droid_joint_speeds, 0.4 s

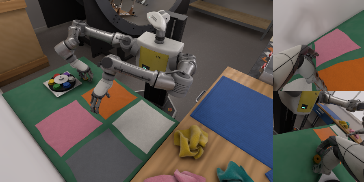R joints 55 93 -37 119 136 -78 -57, 465 -334 837, 0 0 -100, -17 99 0, 45, tips 14 20 134, 26 82 135, 7 81 135, -11 44 71. L joints 104 33 -69 85 -108 88 -106, 623 -72 905, 0 0 -100, -100 0 0, 104, tips 9 10 133, 25 -112 135, 7 -113 135, -11 -113 131. Torso joints 457. Base. Camera 1041 351 1593, -62 -32 -71, -50 86 6

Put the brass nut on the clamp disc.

[0.00, 0.00, 0.00, 0.00, 0.00, 0.00, 0.00, 0.68, 0.003, 0.015, 0.000, -0.002, -0.016, 0.000, 0.000, -0.019, 0.000, 0.000, 0.000, 0.000, 0.00, 0.00, 0.00, 0.00, 0.00, 0.00, 0.00, 0.00, 0.000, 0.000, 0.000, 0.000, 0.000, 0.000, 0.000, 0.000, 0.000, 0.000, 0.000, 0.000, 0.000, 0.000, 0.000, 0.000]
